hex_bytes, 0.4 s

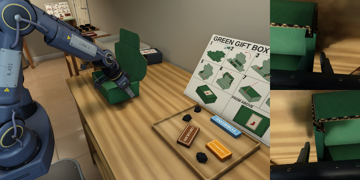R -51 439 702, 40 88 24, -50 -1 87, 25. L -170 438 917, 41 89 21, -47 1 88, 26. Base. Camera 478, -3 52 86, 100 6 0

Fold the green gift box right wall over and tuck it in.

8447F88748017F2800C7C8487FF876800800800C79800800800
